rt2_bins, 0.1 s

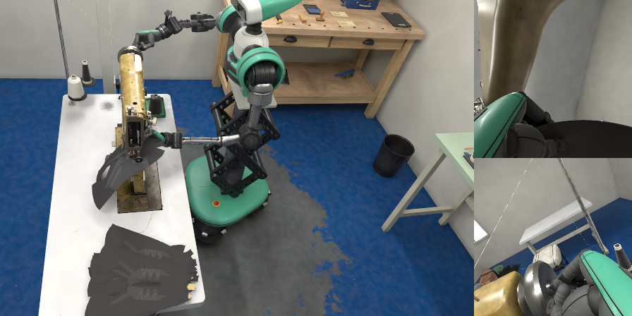R 506 -54 395, 35 86 -38, 93 -37 1, 0, tips 21 44 80, 15 60 127, 6 44 75, -10 40 66, -22 39 59. L 555 324 201, 78 62 -9, -33 27 -90, 0, tips 16 -38 126, 23 -51 126, 4 -53 127, -12 -48 122, -28 -49 109. Base. Camera 574 1515 1367, -27 -66 -71, -96 21 16

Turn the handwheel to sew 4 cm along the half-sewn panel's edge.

0 138 129 115 128 128 128 255 128 128 128 128 126 128 128 128 128 128 128 128 128 128 128 128 128 128 128 128 128 255 128 128 128 128 128 128 128 128 128 128 128 128 128 128 128 128 128 128
